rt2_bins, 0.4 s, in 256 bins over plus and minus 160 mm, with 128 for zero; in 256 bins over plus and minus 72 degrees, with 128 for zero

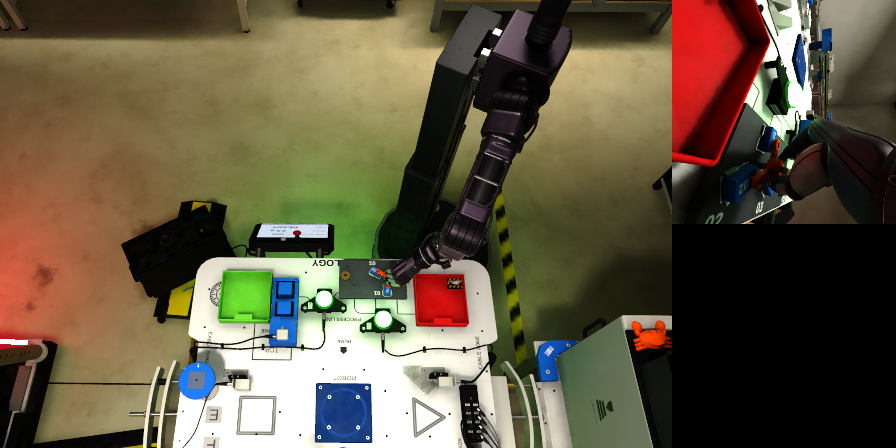R -46 -477 51, -65 0 -76, -2 -100 1, 10, tips 12 23 104, 13 54 105, 6 38 53, -9 36 47, -18 35 43. Base. Camera 93 -1065 1523, -22 40 -89, 87 49 0

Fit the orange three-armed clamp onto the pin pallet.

0 128 128 125 128 128 128 255 127 120 130 127 136 130 128 128 128 128 128 128 128 128 128 128 128 128
